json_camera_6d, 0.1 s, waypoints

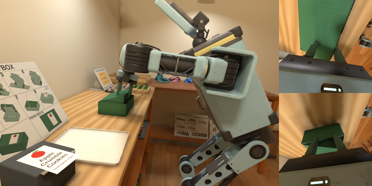R -92 -5 1145, -11 98 -16, 99 9 -14, 52. L -90 6 988, -26 93 24, 95 29 -9, 51. Base. Camera 326, 5 -98 -22
{"right": {"position": [-0.092, -0.005, 1.145], "rotation": [0.122, 0.168, 0.978, 0.987, 0.085, -0.138], "gripper": 0.052}, "left": {"position": [-0.090, 0.006, 0.988], "rotation": [0.151, -0.207, 0.967, 0.953, 0.289, -0.087], "gripper": 0.051}, "base": [0.000, 0.000, 0.000]}

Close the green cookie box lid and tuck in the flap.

{"right": {"position": [-0.092, 0.001, 1.146], "rotation": [0.116, 0.163, 0.980, 0.988, 0.082, -0.131], "gripper": 0.052}, "left": {"position": [-0.089, 0.010, 0.989], "rotation": [0.156, -0.214, 0.964, 0.954, 0.284, -0.091], "gripper": 0.050}, "base": [0.000, 0.000, 0.000]}
